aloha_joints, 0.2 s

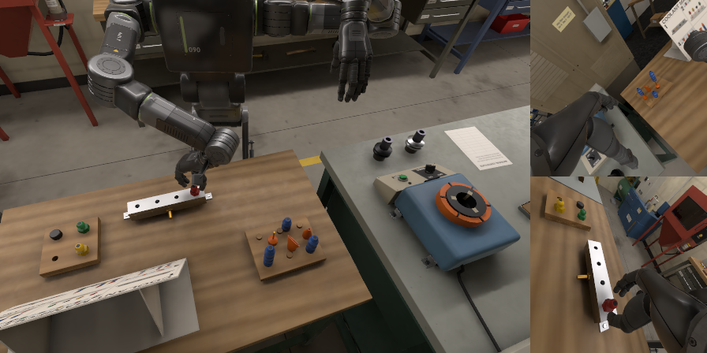R joints 88 0 -110 70 -82 107 4, 428 -44 926, 0 0 -100, -42 -91 0, 38, tips 15 21 124, 24 73 126, 7 74 126, -10 40 66, -22 39 60. L joints 105 86 -65 128 91 -93 41, 335 351 1223, 0 0 -100, -100 0 0, 96, tips 15 12 123, 21 -106 124, 4 -106 125, -13 -107 122, -28 -104 102. Torso joints 362. Base. Camera 967 97 1640, -62 9 -78, 7 100 6
[1.838, 1.499, -1.138, 2.229, 1.581, -1.629, 0.723, 1.00, 0.015, 0.012, 0.123, 0.021, -0.106, 0.124, 0.004, -0.106, 0.125, -0.013, -0.107, 0.122, -0.028, -0.104, 0.102, 1.536, 0.007, -1.923, 1.225, -1.439, 1.863, 0.071, 0.39, 0.015, 0.021, 0.124, 0.024, 0.073, 0.126, 0.007, 0.074, 0.126, -0.010, 0.040, 0.066, -0.022, 0.039, 0.060, 0.362, 0.000, 0.000, 0.000]

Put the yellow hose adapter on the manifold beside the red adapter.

[1.838, 1.498, -1.138, 2.230, 1.581, -1.629, 0.724, 1.00, 0.015, 0.012, 0.123, 0.021, -0.106, 0.124, 0.004, -0.106, 0.125, -0.013, -0.107, 0.122, -0.028, -0.104, 0.102, 1.584, 0.066, -1.940, 1.296, -1.494, 1.858, -0.061, 0.40, 0.015, 0.021, 0.124, 0.024, 0.074, 0.126, 0.007, 0.074, 0.126, -0.010, 0.040, 0.065, -0.021, 0.039, 0.060, 0.362, 0.000, 0.000, 0.000]
